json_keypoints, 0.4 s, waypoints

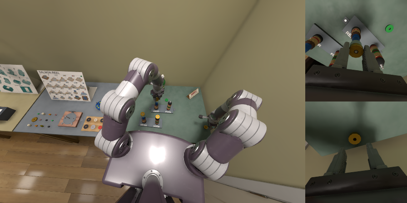R 366 -409 61, 1 -21 -98, 100 1 1, 49. L 471 62 184, 0 0 -100, 64 -77 0, 33. Base. Camera 9 11 908, 51 10 -86, 18 -98 0
{"right": {"points": [364.0, -383.8, 178.6, 331.0, -408.9, 60.8, 400.1, -408.6, 61.7]}, "left": {"points": [470.3, 61.9, 304.3, 487.7, 42.0, 184.3, 453.7, 82.9, 184.4]}, "base": [0.0, 0.0, 0.000]}

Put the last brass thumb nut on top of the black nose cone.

{"right": {"points": [364.2, -384.2, 178.5, 331.1, -409.3, 60.7, 400.3, -408.9, 61.5]}, "left": {"points": [471.1, 61.9, 304.5, 485.8, 41.0, 184.6, 457.7, 82.3, 184.4]}, "base": [0.0, -0.1, 0.000]}
